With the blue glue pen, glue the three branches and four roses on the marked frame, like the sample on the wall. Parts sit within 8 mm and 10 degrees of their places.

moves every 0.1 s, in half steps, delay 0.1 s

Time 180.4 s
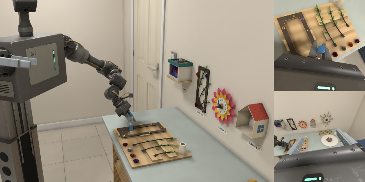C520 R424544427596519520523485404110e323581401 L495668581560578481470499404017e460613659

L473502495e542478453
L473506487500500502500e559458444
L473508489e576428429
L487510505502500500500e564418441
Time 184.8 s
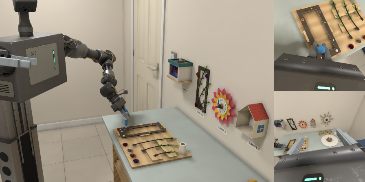C520 R424544427596519520523485404110e323581401 L488672604560578482471500404017e447595684

L507486503
L518476507
L541478515
L565486522
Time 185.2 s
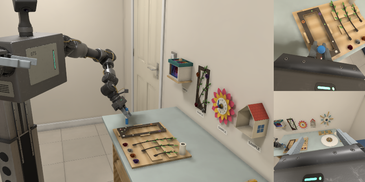C520 R424544428596519520523485404110e323581401 L490669605560578481470500404017e449593684

L584490527
L595494531
L602498534e519484490
L598502533e518492488
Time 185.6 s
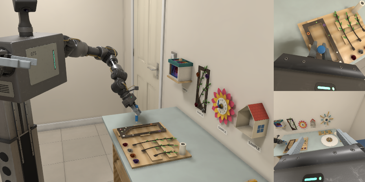C520 R424545427596519520523485404110e323581401 L505667610560578482470500404017e451588684

L589506530e517500485
L574512525e517502485
L543518514e512510486
L513522504e502516491
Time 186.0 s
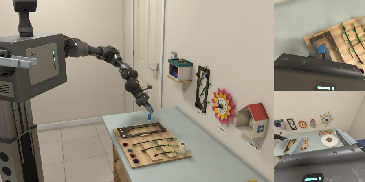C520 R424544427596519520523485404110e324581401 L527669617560578481470500404017e456587681

L498516500e499510496
L498504500
L505488495
L514476487
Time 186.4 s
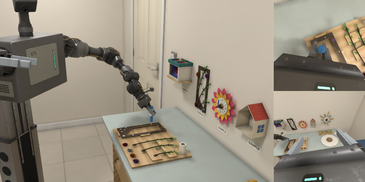C520 R424544427596519520523485404110e324581401 L529672618560578482471500404017e456589680

L535476469
L555484455
L565498447
L562510450
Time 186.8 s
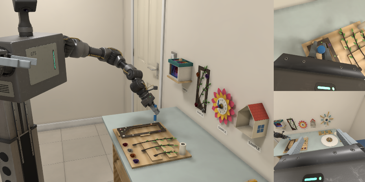C520 R424544428596519520523485404110e323581401 L536667612560578481470500404017e461590675

L537520469
L511522492
L498516502
L496502501
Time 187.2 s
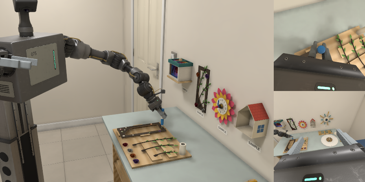C520 R425545427596519520523485404110e324581401 L545671605560578482471500404017e467594666

L497486493
L494478481
L482484457
L472496438
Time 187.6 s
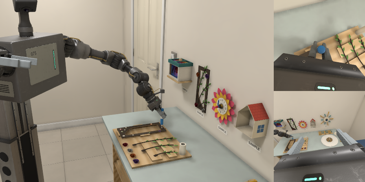C520 R424544427596519520523485404110e324581401 L544669603560578482471500404017e467594665

L480512457
L493522483
L500518500
L500504502
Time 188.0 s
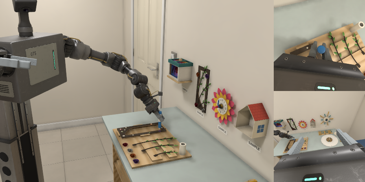C520 R424545427596519520523485404110e323581401 L540671594560578482471500404017e469597661

L491488498
L482476493
L463476489
L446486484e496492511
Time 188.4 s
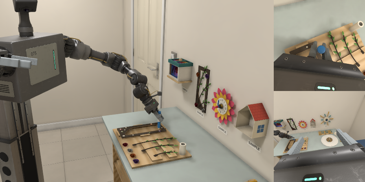C520 R424544427596519520523485404110e324581401 L538669594560578481471500404017e468596662

L437498481
L442508482
L463520489
L487524496
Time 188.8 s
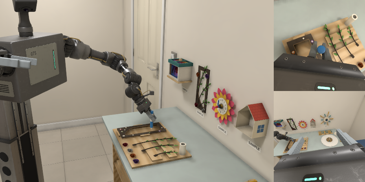C520 R424544427596519520523485404110e324581401 L526668590560578482471500404017e467596664

L500518500
hold
hold
hold
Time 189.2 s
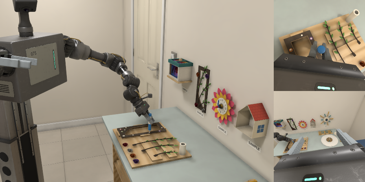C520 R424544427596519520523485404110e324581401 L524672589560578482471500404017e466598663

L502478498
L508460488
L528460464500502500500
L545468439500504500500
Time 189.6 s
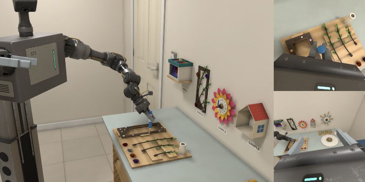C520 R424544428596519520523485404110e324581401 L526667588560578481470500405017e468596663

L559472422500504500500
L563474415500506500500
L563474415502506500500
L561472415500506500500
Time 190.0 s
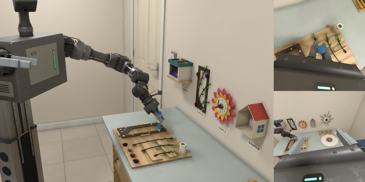C520 R424545427596519520523485404110e323581401 L539661571559578479466500406017e476596648

L560472418500506500500
L562474417
L563480415500504498500
L563490415500504498500
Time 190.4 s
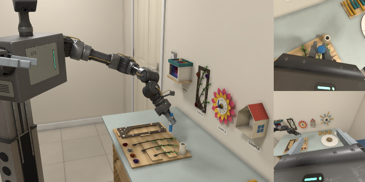C520 R424544427596519520523485404110e324581401 L552655552558578477463500407017e483593627

L559502422500504500500
L549516436
L530530462
L512544488
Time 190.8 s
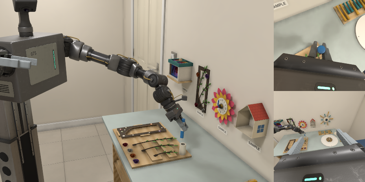C520 R424545427596519520523485404110e323581401 L564657536557579475461500408017e485590603

L502546502500500498500
L500540502
L500522502
hold
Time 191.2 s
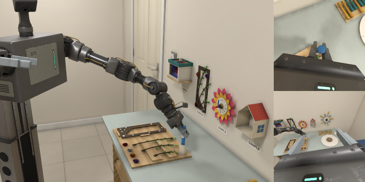C520 R424544428596519520523485404110e324581401 L565666536557578475461500408017e483594597

L498500500
hold
hold
hold
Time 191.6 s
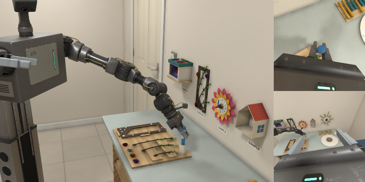C520 R424545427596519520523485404110e324581401 L565666536558578476461500408017e483594597

L500512500
L500524500
L500526500
L500522500
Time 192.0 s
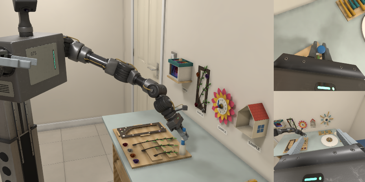C520 R424545427596519520523485404110e324581401 L565669536557578475461500408017e482595595

L500512500
hold
hold
L500500500500500500521
hold
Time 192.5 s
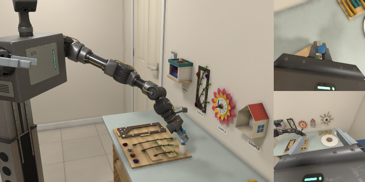C520 R424544427596519520523485404110e324581401 L565672536558578475461500408017e481597593

hold
hold
hold
hold
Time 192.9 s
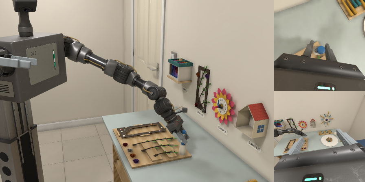C520 R424545427596519520523485404110e324581401 L565672536558578475461500408038e481597593

L494500503
L474500511
L451502523500498500500
L440502536500492500500
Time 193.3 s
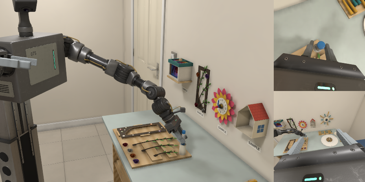C520 R424545427596519520523485404110e323581401 L563672536558578476461500408038e481598598

L436502540498484502500
L437506542499474504500
L443508543501466504500
L447508542501462504500
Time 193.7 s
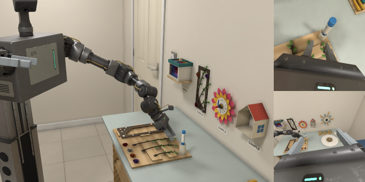C520 R424544428596519520523485404110e324581401 L547673546559579484475499403038e481602614

L445510543501462504500
L443510545501462504500
L446508547501462506500
L446508547501462506500
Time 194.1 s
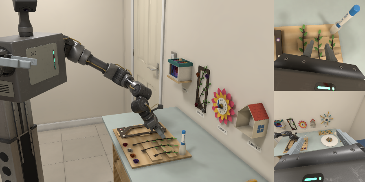C520 R424544427596519520523485404110e323581401 L535674556559580501503499400038e477609618

L447510542501464504500e474542478
L457512532500472502500
L470510514500482502500e467546476
L475512509500484502500e432580474
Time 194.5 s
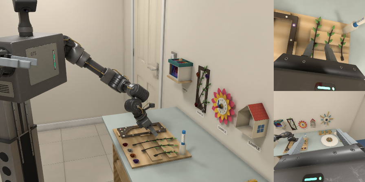C520 R424545427596519520523485404110e324581401 L525676563556582514525499403038e471618616

L479526520503486504500e434574494
L486540521503490504500e471532518
L496530509e498502521
L499514504
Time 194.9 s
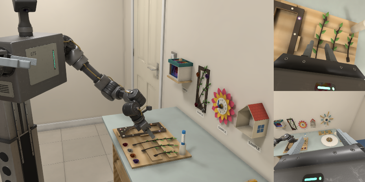C520 R424544427596519520523485404110e324581401 L522682566553583519533500406038e461630614

L500504500
hold
L500500500500500500479
L500506500
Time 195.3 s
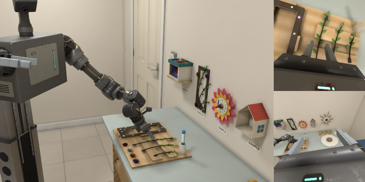C520 R424545427596519520523485404110e324581401 L522683566553583519533500406038e461630616

L500518500
L500524500
L500524498
L500516498
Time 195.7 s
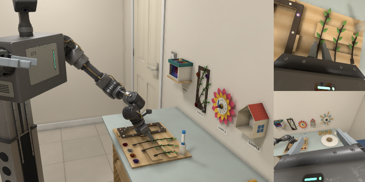C520 R424544427596519520523485404110e324581401 L522687566553583519533501406017e463628617

hold
hold
L500500500500500498483
hold
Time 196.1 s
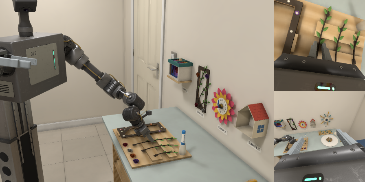C520 R424544427596519520523485404110e324581401 L522688566553583519533500406017e463627617

hold
hold
hold
L498486502
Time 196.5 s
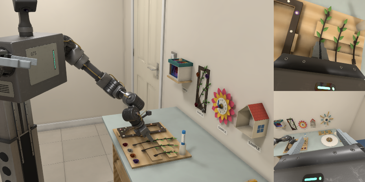C520 R424544427596519520523485404110e324581401 L522688566554582519533500406003e464627618

L497464505
L493460526500506500500
L486474556500512500500e460534548
L481488581500516500500e448534583
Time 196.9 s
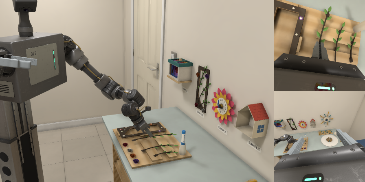C520 R424545427596519520523485404110e323581401 L520682570554582517530500405003e461630619

L478496598500520500500e447520608
L474500602500522500500e460492625
L474500602500520500500
L476502598500520500500
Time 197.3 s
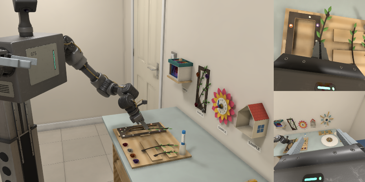C520 R424544428596519520523485404110e324581401 L515681590556582509516500401003e450634640

L476504590500520502500
L482512566500516500500
L492522536
L499520514500502500500
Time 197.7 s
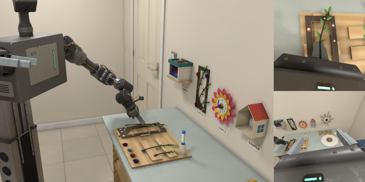C520 R424544428596519520523485404110e324581401 L511683607557582502504500400003e445622666

hold
hold
hold
L498502500
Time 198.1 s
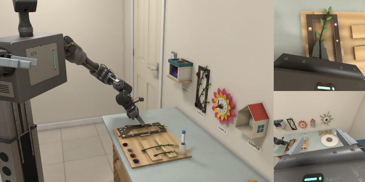C520 R424545427596519520523485404110e323581401 L511684608557582502503500400003e444620669

L498506500
L498512500
L498514500
L498512500
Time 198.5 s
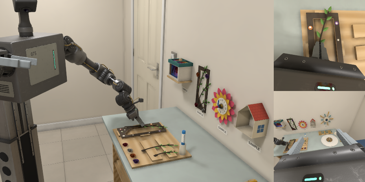C520 R424544427596519520523485404110e324581401 L510686608557582502503500400003e444621669

hold
hold
hold
hold
L500500500500502500514
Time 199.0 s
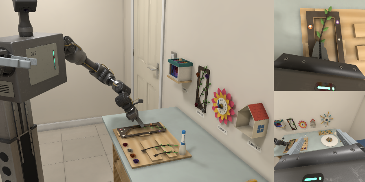C520 R424544427596519520523485404110e324581401 L510687608557582502503500400003e443621669

hold
hold
L502500500
L502488498
